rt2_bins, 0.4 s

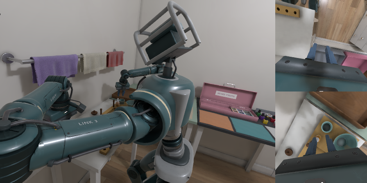R 450 -391 124, 23 -20 -95, -68 -73 -1, 30. L 350 270 206, 1 0 -100, 0 100 0, 30. Base. Camera -58 582 586, 32 -88 -36, -92 -38 10

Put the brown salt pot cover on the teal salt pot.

0 130 188 125 137 141 172 185 128 128 128 128 128 128 186 128 128 128
